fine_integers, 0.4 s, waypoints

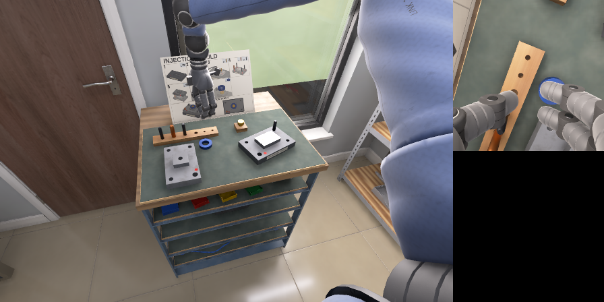R 859 -169 146, -1 0 -100, -97 -25 1, 22, tips 0 -23 177, 15 22 178, -15 22 178. Camera 136 -31 618, 69 -22 -69, -31 -95 0
85920,-16941,14617,24801,-19162,-37,2226,0,-2288,17682,1517,2199,17804,-1517,2177,17790

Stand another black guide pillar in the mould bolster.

88384,-8135,11971,24857,-19187,-18,2262,0,-2300,17680,1517,2162,17822,-1517,2165,17819
